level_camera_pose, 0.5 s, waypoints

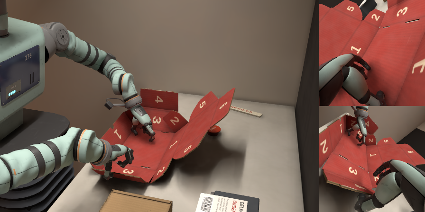R -104 603 824, 15 98 16, 65 -22 72, 34, tips 19 8 94, 13 73 95, 5 37 62. L -56 662 1096, 1 100 -1, -77 2 64, 37, tips 13 -5 94, 13 -74 96, 5 -37 62. Base. Camera 1467, 0 44 90, 100 0 0
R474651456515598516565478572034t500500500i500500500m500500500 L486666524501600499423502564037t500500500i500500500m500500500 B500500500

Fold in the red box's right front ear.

R473645453515598516566478572036t493498501i500499500m500500499 L486669524502600498423502564022t504495503i499502501
